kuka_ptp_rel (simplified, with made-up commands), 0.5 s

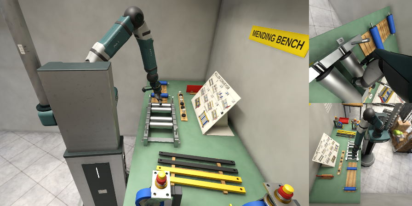R joints 59 41 125 -10 -60, 271 -386 54, -42 -31 -85, 91 -16 -39, 25, tips 15 19 124, 16 73 125, 7 45 63. Torso joints 750. Base. Camera -685 -222 654, 85 -10 -52, -10 -99 2

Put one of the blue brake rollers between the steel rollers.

PTP_REL {A1 -5.00, A2 -5.74, A3 0.93, A4 2.17, A5 3.67}
GRIP(27.7)
SET_thumb({thumb_x -0.3, thumb_y -2.6, thumb_z 0.1})
SET_index({index_x -0.1, index_y 2.3, index_z 0.1})
SET_middle({middle_x 0.0, middle_y -0.1, middle_z 6.0})
